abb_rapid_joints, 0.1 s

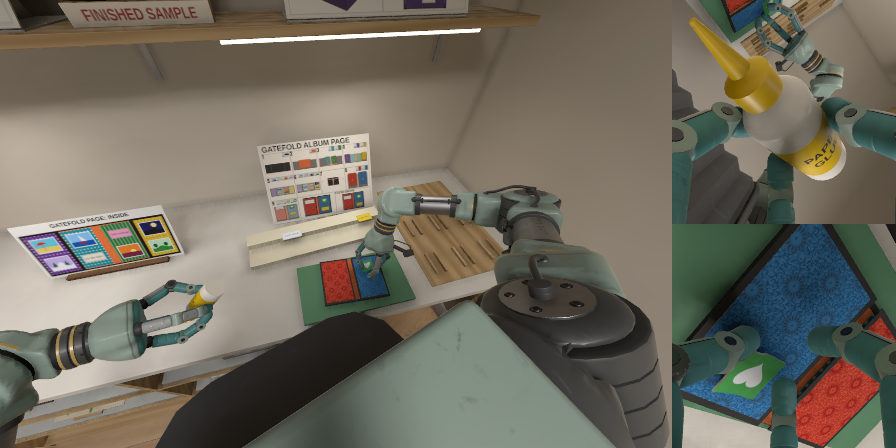R joints 46 63 -71 103 115 -86 -30, 362 -309 47, -20 32 -93, 8 95 32, 36, tips 0 -26 147, 23 13 146, -23 13 147. L joints 12 37 -6 126 128 -92 -115, 359 106 257, 4 -94 -34, 99 0 12, 35, tips 0 34 146, 18 -11 144, -17 -13 144. Torso joints 493. Base. Head -29 49. Camera 93 -38 686, 58 -31 -75, -48 -88 0
T_ROB_R: MoveAbsJ [46.0,63.4,-70.7,102.7,114.8,-85.8,-30.1], vmax, fine, tool0;
T_ROB_R: g_MoveTo 36.1;
T_ROB_R: Set_thumb [0.0,-26.2,146.8];
T_ROB_R: Set_index [22.6,12.7,146.2];
T_ROB_R: Set_middle [-22.6,13.1,146.7];
T_ROB_L: MoveAbsJ [11.7,36.8,-6.2,126.2,128.3,-91.5,-114.5], vmax, fine, tool0;
T_ROB_L: g_MoveTo 34.6;
T_ROB_L: Set_thumb [0.0,33.7,145.7];
T_ROB_L: Set_index [18.3,-10.7,144.3];
T_ROB_L: Set_middle [-16.8,-12.7,144.2];
Set_torso [492.9];
Set_base [0.0,0.0,0.0];
Set_head [-28.5,48.7];

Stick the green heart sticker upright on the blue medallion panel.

T_ROB_R: MoveAbsJ [45.3,64.1,-70.4,102.8,114.2,-84.0,-28.7], vmax, fine, tool0;
T_ROB_R: g_MoveTo 29.1;
T_ROB_R: Set_thumb [0.0,-25.2,146.8];
T_ROB_R: Set_index [18.6,10.7,147.2];
T_ROB_R: Set_middle [-17.6,10.1,146.7];
T_ROB_L: g_MoveTo 19.7;
T_ROB_L: Set_thumb [0.0,4.4,133.2];
T_ROB_L: Set_index [14.0,5.3,138.8];
T_ROB_L: Set_middle [-10.4,8.0,135.8];
